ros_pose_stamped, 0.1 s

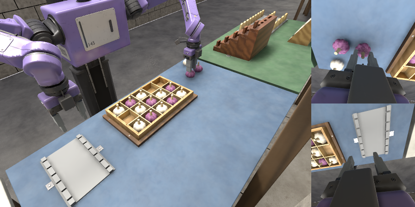R 452 -340 173, 0 0 -100, 1 -100 0, 60. L 434 321 55, 0 0 -100, 2 -100 0, 32. Base. Camera 933 -426 582, -55 51 -66, 71 70 -5
right_pose: {position: {x: 0.4523, y: -0.3398, z: 0.1726}, orientation: {x: 1.000, y: 0.007, z: 0.001, w: 0.001}}
right_gripper: {position: 0.0602}
left_pose: {position: {x: 0.4336, y: 0.3210, z: 0.0546}, orientation: {x: 1.000, y: 0.009, z: 0.000, w: 0.001}}
left_gripper: {position: 0.0322}
base: {forward: 0.0000, left: 0.0000, turn_left: 0.000}

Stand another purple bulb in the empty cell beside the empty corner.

right_pose: {position: {x: 0.4521, y: -0.3399, z: 0.1727}, orientation: {x: 1.000, y: 0.008, z: 0.001, w: 0.001}}
left_pose: {position: {x: 0.4337, y: 0.3210, z: 0.0545}, orientation: {x: 1.000, y: 0.008, z: 0.000, w: 0.001}}
left_gripper: {position: 0.0071}
